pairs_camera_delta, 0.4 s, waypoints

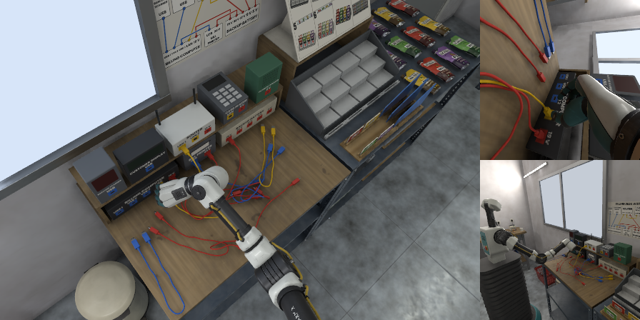R -248 108 1167, -51 -10 86, -76 53 -39, 16, tips 15 25 124, 15 69 125, 7 43 74, -10 41 65, -22 39 59. Base. Camera 1967, 5 -50 -86

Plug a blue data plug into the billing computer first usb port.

position x=-26 y=+74 z=-76 rotation rx=+1.0 ry=+1.9 rz=+1.6 grip=-1 thumb thumb_x=+0 thumb_y=+0 thumb_z=+0 index index_x=+0 index_y=+0 index_z=+0 middle middle_x=+0 middle_y=+0 middle_z=+0 ring ring_x=+0 ring_y=-1 ring_z=+1 little little_x=+0 little_y=+0 little_z=+0 | base forward=+0 left=+0 turn_left=+0.0
